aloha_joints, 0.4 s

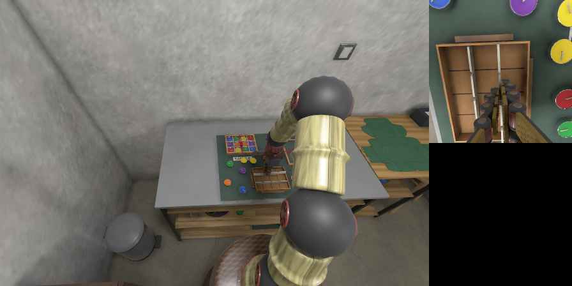R joints 30 19 37 97 -9 25 84, 465 -271 56, -2 -7 -100, 96 -27 0, 2. Torso joints 236. Base. Camera 50 163 943, 60 -20 -77, -31 -95 0
[0.522, 0.332, 0.653, 1.697, -0.160, 0.444, 1.461, 0.01, 0.236, 0.000, 0.000, 0.000]

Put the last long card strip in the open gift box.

[0.561, 0.361, 0.642, 1.684, 0.002, 0.453, 1.277, 0.00, 0.236, 0.000, 0.000, 0.000]
